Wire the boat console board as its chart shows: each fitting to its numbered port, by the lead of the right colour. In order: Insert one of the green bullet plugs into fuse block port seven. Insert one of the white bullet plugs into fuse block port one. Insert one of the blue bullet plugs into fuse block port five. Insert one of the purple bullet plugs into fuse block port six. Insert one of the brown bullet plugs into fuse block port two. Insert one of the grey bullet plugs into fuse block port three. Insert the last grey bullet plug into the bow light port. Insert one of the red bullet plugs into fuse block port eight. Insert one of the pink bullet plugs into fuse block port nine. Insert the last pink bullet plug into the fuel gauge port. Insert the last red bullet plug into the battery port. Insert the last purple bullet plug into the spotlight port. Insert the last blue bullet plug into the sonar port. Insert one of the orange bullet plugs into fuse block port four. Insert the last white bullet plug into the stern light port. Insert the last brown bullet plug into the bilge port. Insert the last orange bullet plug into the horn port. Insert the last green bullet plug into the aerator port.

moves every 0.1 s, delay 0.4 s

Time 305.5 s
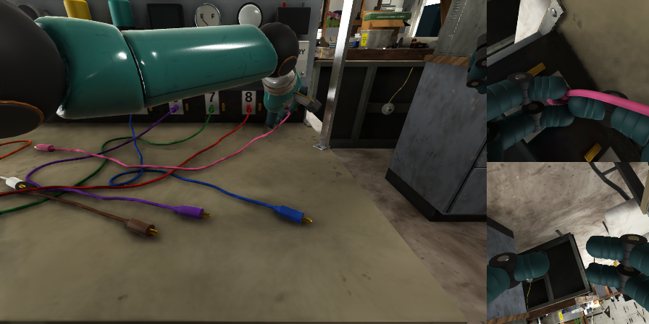C528 R585520326500574567407476527026t500478629i512521631m488521631e639475235 L525543383526559576440572464000t500509626i512491628m488498628e456509289 E500529

R501502502e487541502
Re484540503
R500502502e482538505
Re479537506
R500502502e479533506
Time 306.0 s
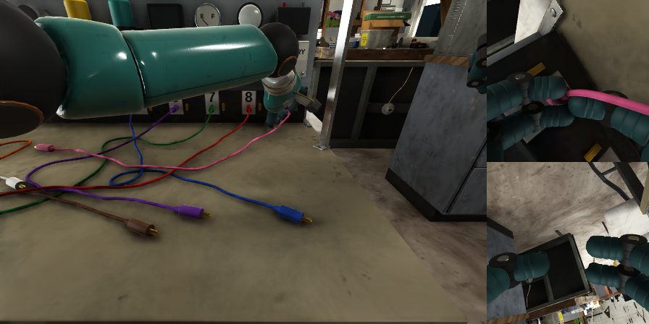C528 R585520326500574567407476527026t500478629i512521631m488521631e636495235 L525543383526559576440572464000t500509626i512491628m488498628e456509289 E500529

Re486520504
R500502502499500500500
hold
hold
Lt500498501
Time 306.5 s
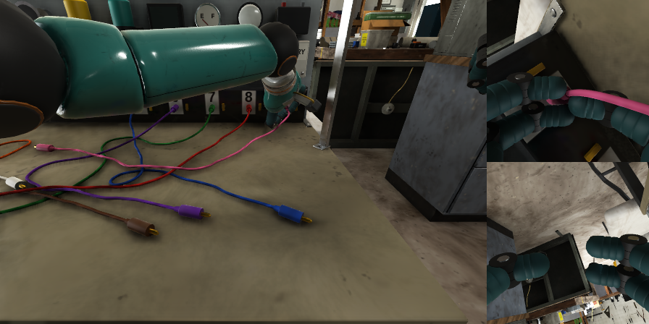C528 R585519326500574568407476526026t500478629i512521631m488521631e626515237 L525542383526559576440572464000t500509626i512491628m488498628e456509289 E500529

Lt500499500i500500501m500499500
Lt500501500i500499500
R501502502 Lt500502501i500497501m500497501
Lt500503501i500495501m500495501
Lt500504502i500493502m500493502
Lt500510503i500485505m500480505
